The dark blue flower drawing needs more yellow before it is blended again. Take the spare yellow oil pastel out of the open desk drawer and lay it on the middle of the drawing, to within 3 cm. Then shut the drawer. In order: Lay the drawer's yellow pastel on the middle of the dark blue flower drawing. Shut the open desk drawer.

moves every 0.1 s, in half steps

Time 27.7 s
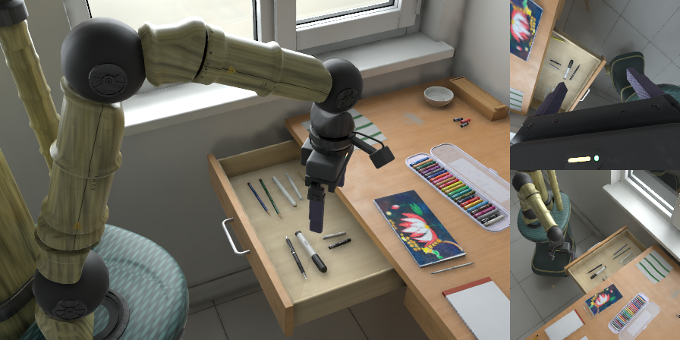C540 R525651406501600500460500408110e453569383

R500500500500500500460
R505512506498492496460
R513530513498478489460
R519550525497468486460
R526566533496466485460
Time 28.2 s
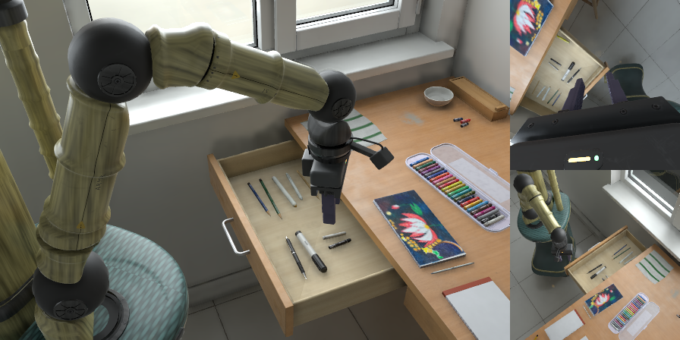C540 R528659410509600499477501403030e455569384

R530576538497468483479
R532578539497468483500
R529576539497466483500
R530578540497466483500
R530578538497468483500
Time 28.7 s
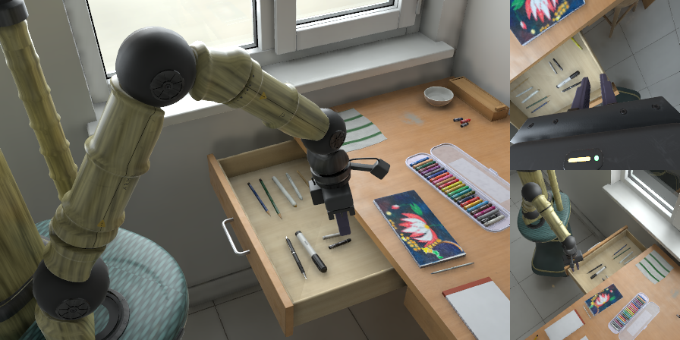C540 R537681421524597501508499400020e466575391

R531578536497468483500
R529578535496468485500
R529578532496468485500
R530580530497466483500
R528580529497466483500
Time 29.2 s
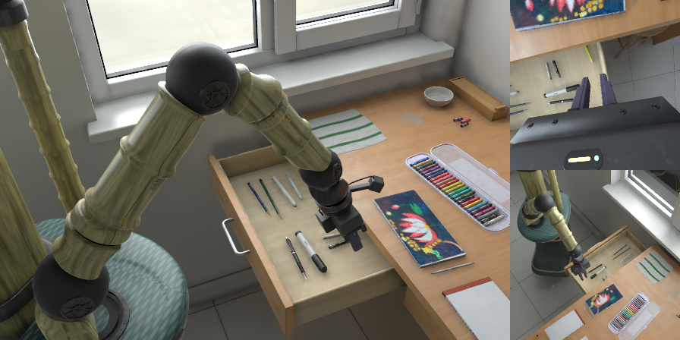C540 R545703431537593507538492408020e478586402

R528582526497468483500
R529582522497468483500
R526574518498476489500
R521564512499490494500
R515550506
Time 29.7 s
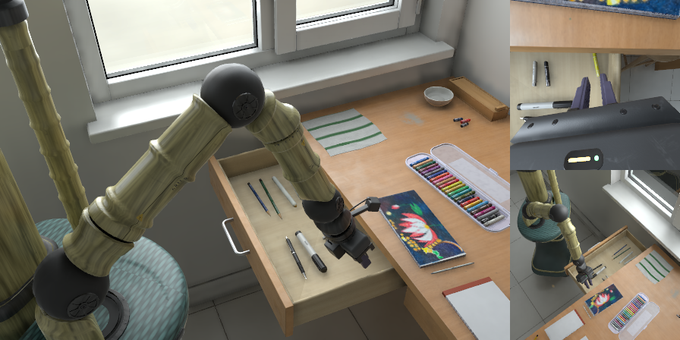C540 R551724436543589514555486418020e487602417

R511534502
R506520502
R503510502
R502504501
hold
hold
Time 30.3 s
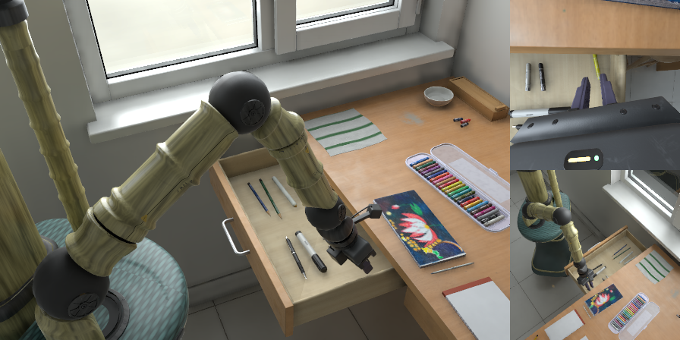C540 R553728436543589514555486417020e489607420

R503502499500500500495
R514518500
R526534501
R524540500
R514534500
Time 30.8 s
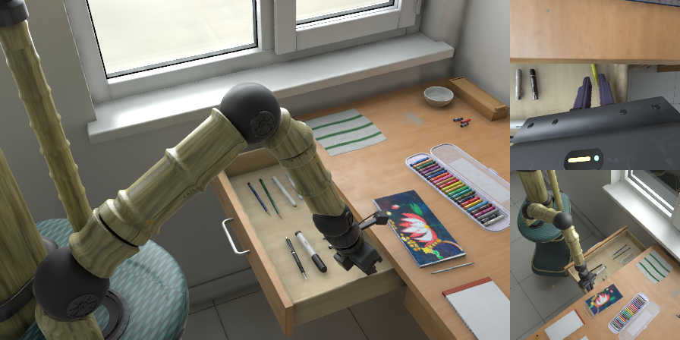C540 R557734436543589514555486417015e494613419

R506526499
R504518498
R501508498
hold
hold
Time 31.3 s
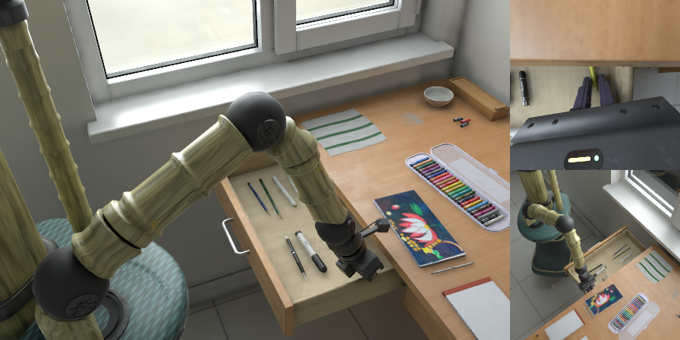C540 R558739436543589514555486417015e495617421

R500500500500500500492
hold
hold
R500498500
hold
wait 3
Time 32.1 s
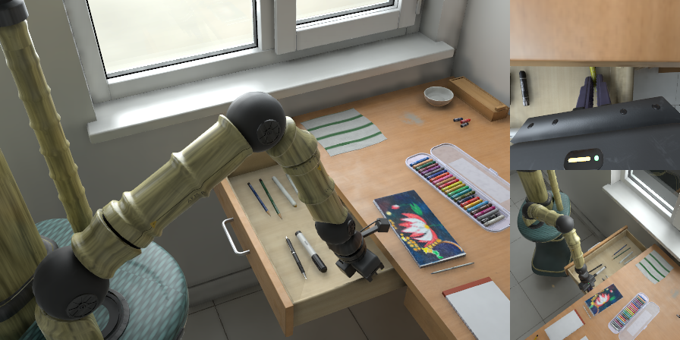C540 R558738436543589514555486417008e495617420

R487478498
R472456495
R455434488502504501500
R442422482503508502500
R450410485506508502500
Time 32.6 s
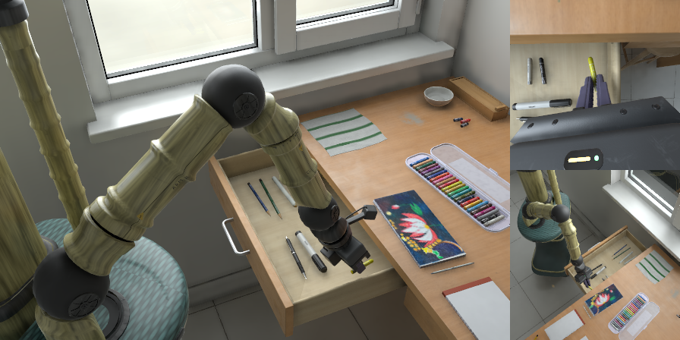C540 R547723433543589514552488415008e487604419

R468400493505508503500
R498400503507510505500
R523408516507510505500
R558438528505508503500
R585468539505508503500
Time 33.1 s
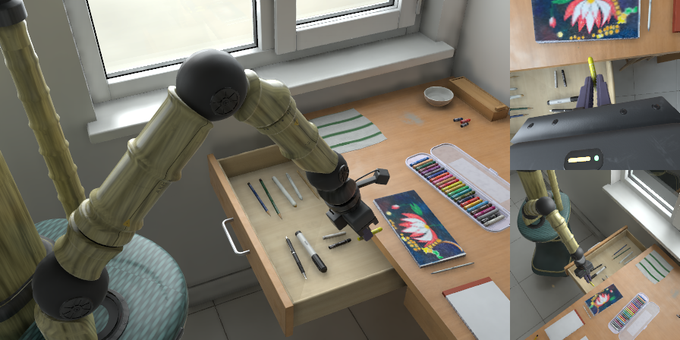C540 R554701437542590515545494411008e481589403

R599490544505508503500
R599498544506508502500
R587500540506510502500
R571502532506508502500
R550504522504504501500
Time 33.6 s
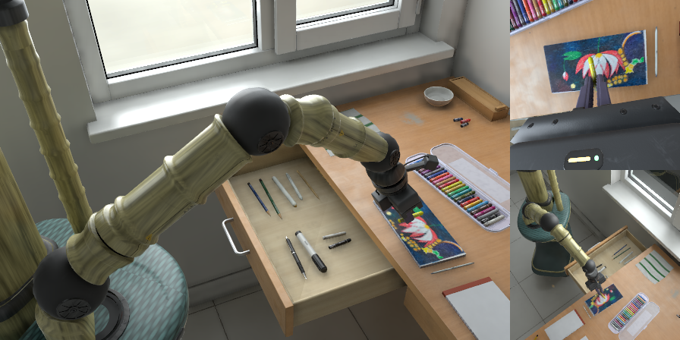C540 R576700448540590516537500407008e496604402

R533508513
R516508509
R507506505
hold
hold
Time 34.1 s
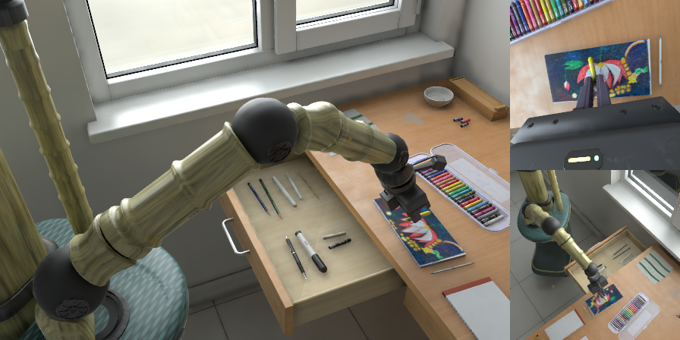C540 R580702449540590517537500407008e499609403

hold
R499516497
R501530496
R502526497
R501514498500500500516
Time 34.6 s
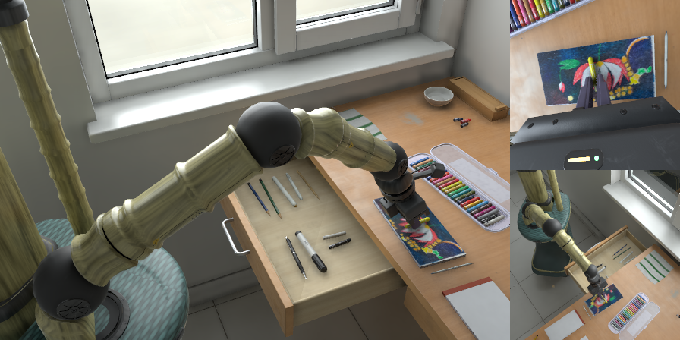C540 R580707449540590517537500407009e500611403

hold
hold
hold
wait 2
R497476501
R490452500
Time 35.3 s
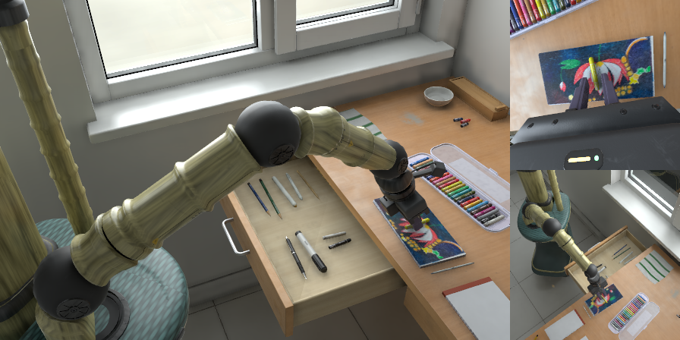C540 R580704449540590517537500407024e500611403

R463450504
R432466507
R406486510497502505500e450444512
R392502513495502511500
R390512512495500514500
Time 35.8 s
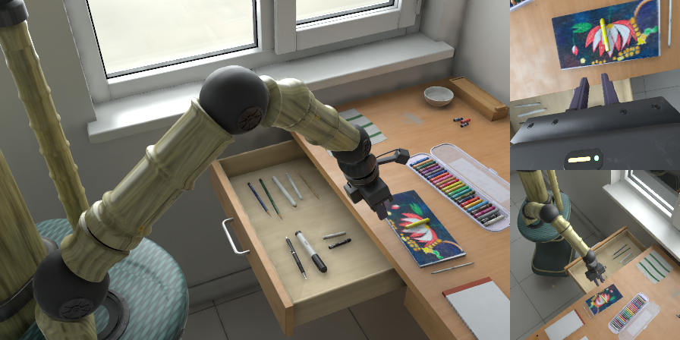C540 R557699451536592515537500407024e488597405

R390512512495500514500
R388512511494500513500
R387512512494500513500
R387512512495500514500
R389512513495500514500
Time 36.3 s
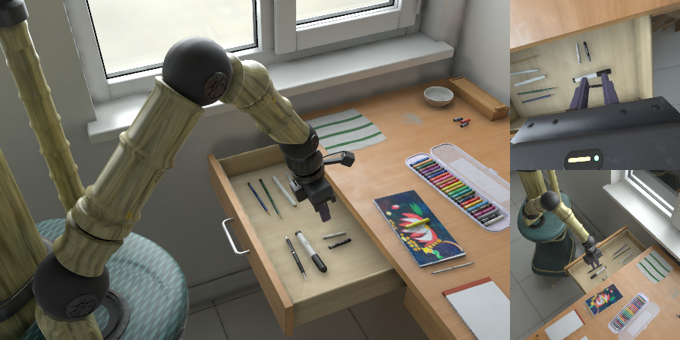C540 R527703454525596510537500407024e476588410

R390512512495500514500
R388512511494500515500
R388512511494500515500
R389510513494500513500
R389512513494500513500
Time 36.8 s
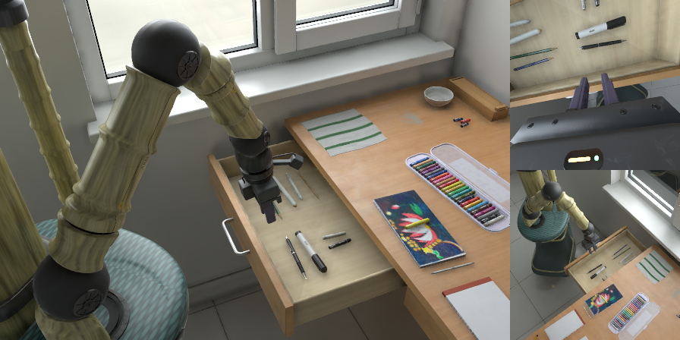C540 R496706457513599505537500407024e464583416

R390512512496500512500
R393512511497500508500
R394518512
R404538512
R424562508
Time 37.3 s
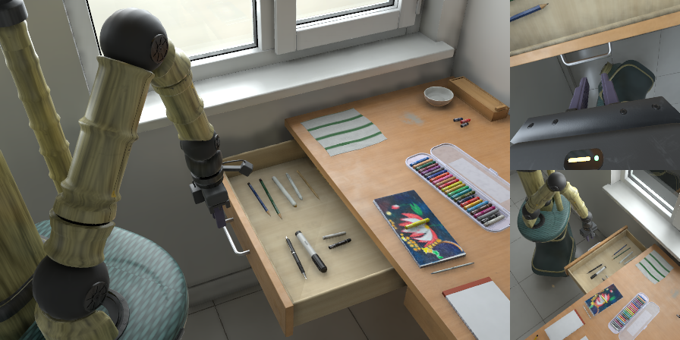C540 R468713459508600503537500407024e451583425

R455586505
R483598503
R503588502
R512566504
R509534504
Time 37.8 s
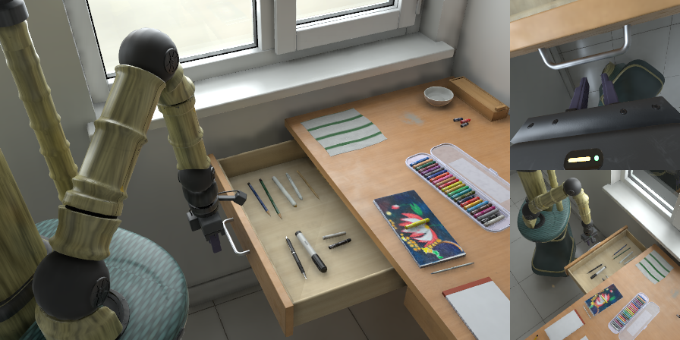C540 R465735460508600503537500407024e450599445

hold
hold
hold
R511500502
R522500508
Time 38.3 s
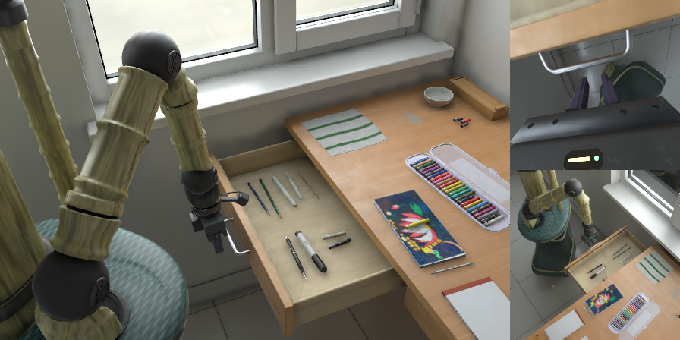C540 R467736461508600503537500407024e452600445

R526500511
R528500512501500498500
R533500513503500495500
R539500514504500491500
R560502522505502486500
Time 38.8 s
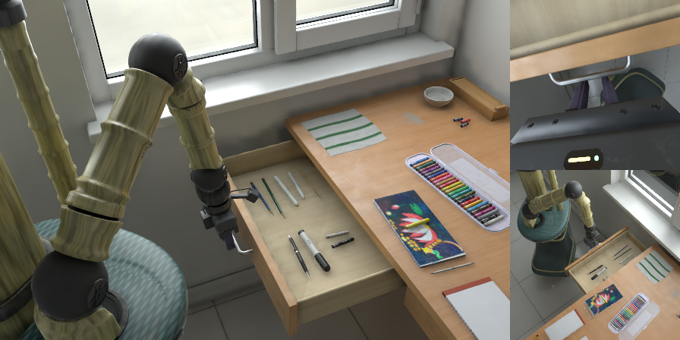C540 R475736464512599504537500407024e455602445

R571502527506502485500
R577502529507502483500
R582502532508502481500
R590502535509502480500
R596504537510500478500
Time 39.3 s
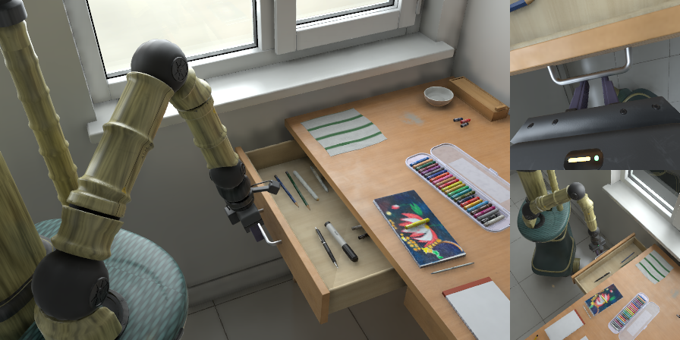C540 R493736471526596511537500407024e454606449

R604502540510502475500
R608502540511502474500
R608502540511502474500
R604500540510502475500
R596498537509502477500
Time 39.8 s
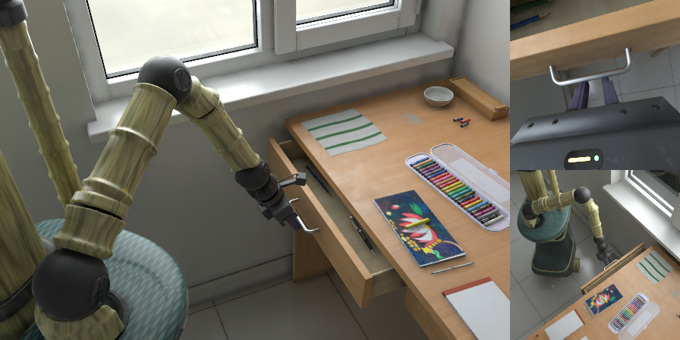C540 R518737481546587518537499407024e453618456

R589498532509502480500
R580496528507500486500
R574496527504500491500
R566494524
R559494521
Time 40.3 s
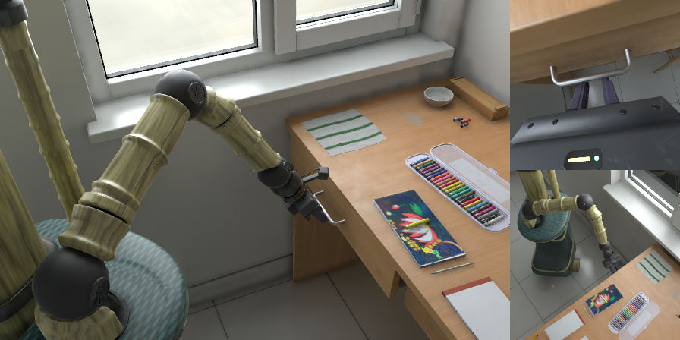C540 R534738488552583520537499407024e459626458

R551494518
R545494516
R537494513
R533492513
R533492513
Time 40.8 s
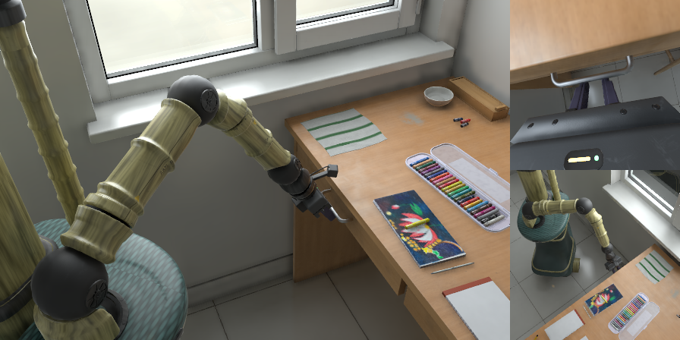C540 R539738489552583520537499407024e465628455

hold
hold
hold
hold
R502490501
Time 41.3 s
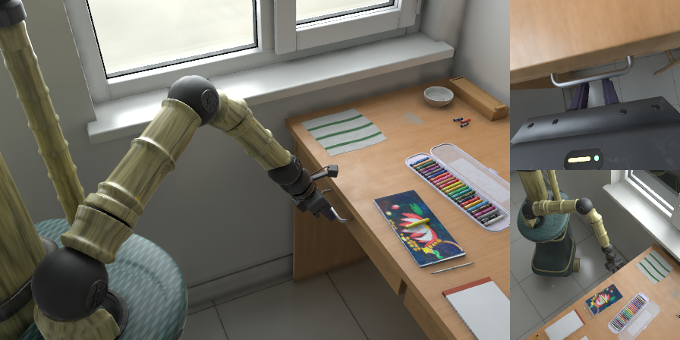C540 R539738489552583520537499407024e465628455

R469484488503500495540
R433464474502500497540
R417448469501500498540e416444513
R427444472500502500519e424442501
R443450478
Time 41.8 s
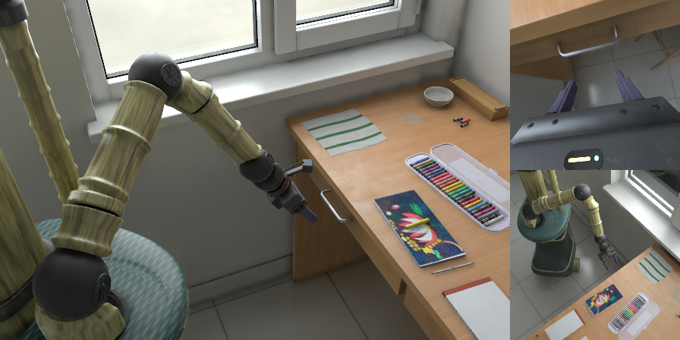C540 R522727483553582521537500407070e448617458

R467470487
R488490496
hold
hold
hold
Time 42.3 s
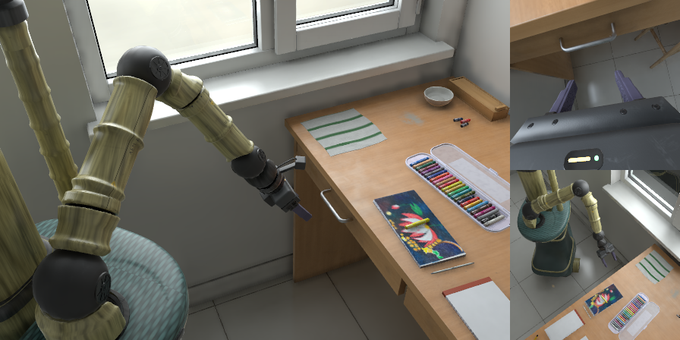C540 R520724482553582521537500407070e444613457

hold
hold
hold
hold
hold
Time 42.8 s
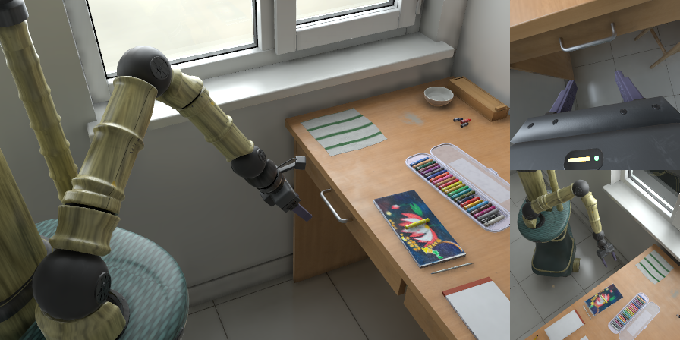C540 R520725482553582521537500407070e444613457

hold
hold
hold
hold
hold
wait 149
done
